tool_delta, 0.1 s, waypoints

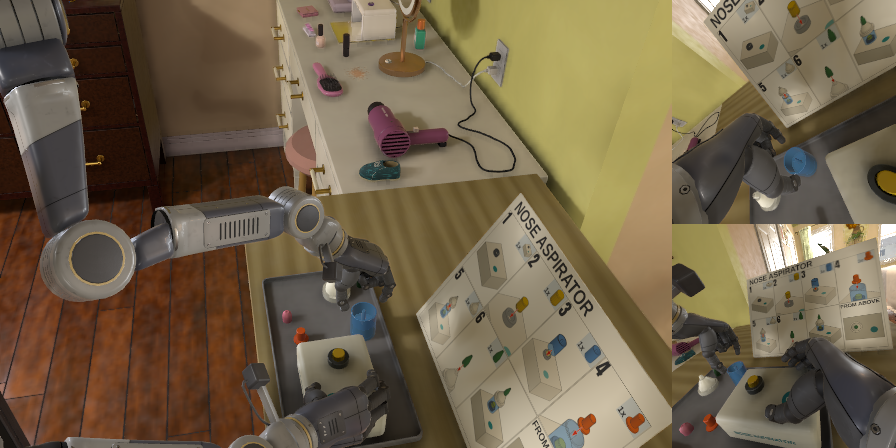R 20 773 560, 7 56 82, 98 -19 6, 70, tips 14 4 124, 21 90 125, 4 89 125, -12 90 121, -27 94 107. L 57 776 732, 0 100 0, -95 0 -30, 35, tips 15 -12 124, 15 -81 125, 7 -43 74, -10 -40 66, -21 -39 59. Base. Camera 861, 1 64 77, 100 -1 0

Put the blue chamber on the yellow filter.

R497498502502500502500t500500500i500499500m500500500r499496501l495505497 L500500502500500500499t500500500i500500500m500500499l500500500 B500500500
